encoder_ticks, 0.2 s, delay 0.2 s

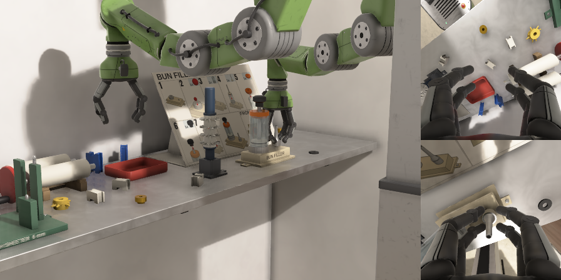R joints 28 7 54 30 144 111 -125, 515 -429 62, 0 0 -100, -49 -87 0, 19, tips 18 -18 147, 18 17 147, -18 17 147, -18 -18 147. L joints -7 26 36 49 122 146 2, 617 134 194, 0 0 -100, 60 80 0, 60, tips 18 38 147, 18 -38 147, -18 -37 147, -18 37 147. Torso joints 836. Base. Camera -535 1252 466, 60 -77 -20, -79 -61 0
2366,2131,2659,2390,3684,3313,625,19,18,-18,147,18,17,147,-18,17,147,-18,-18,147,1973,2349,2461,2608,3432,3707,2066,60,18,38,147,18,-38,147,-18,-37,147,-18,37,147,836,0,0,2048

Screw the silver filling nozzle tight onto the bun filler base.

2365,2133,2642,2392,3696,3292,630,19,19,-18,147,18,17,147,-18,17,146,-18,-18,147,1973,2348,2461,2608,3432,3708,2066,61,18,39,147,18,-38,147,-18,-37,147,-18,37,147,836,0,0,2048
